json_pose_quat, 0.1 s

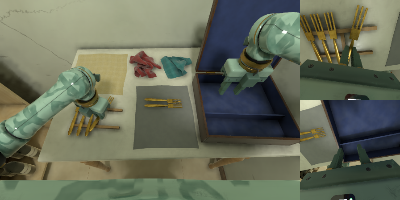R 418 -268 169, 0 0 -100, -1 -100 0, 40. L 386 200 46, 1 0 -100, -36 -93 -1, 9. Base. Head 0 58. Camera 133 0 566, 53 0 -85, 0 -100 0
{"right": {"position": [0.418, -0.268, 0.169], "rotation": [0.000, 1.000, -0.004, -0.001], "gripper": 0.040}, "left": {"position": [0.386, 0.200, 0.046], "rotation": [0.002, -0.983, 0.182, -0.002], "gripper": 0.009}, "base": [0.000, 0.000, 0.000], "head": [0.001, 1.013]}

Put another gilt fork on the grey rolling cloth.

{"left": {"position": [0.390, 0.187, 0.045], "rotation": [0.002, -0.968, 0.250, -0.002], "gripper": 0.007}}
